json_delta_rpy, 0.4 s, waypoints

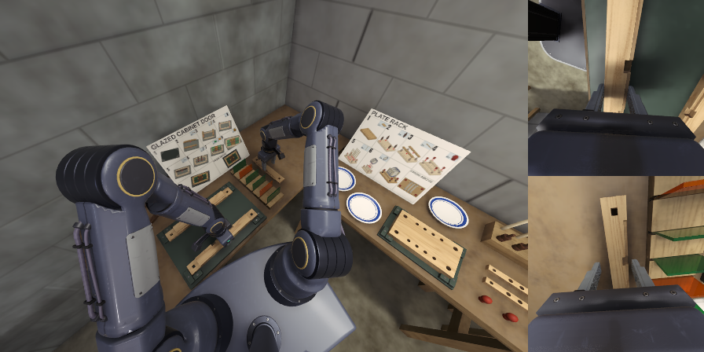R 558 -336 34, 0 0 -100, -26 96 0, 56. L 306 8 25, 1 -3 -100, 96 29 0, 40. Base. Camera 38 -35 768, 52 -27 -81, -46 -89 0

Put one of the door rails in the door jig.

{"left": {"position": {"x": -1.8, "y": 4.3, "z": -5.4}, "rotation": {"roll": 0.3, "pitch": -0.1, "yaw": 0.0}, "grip": 0.29}}
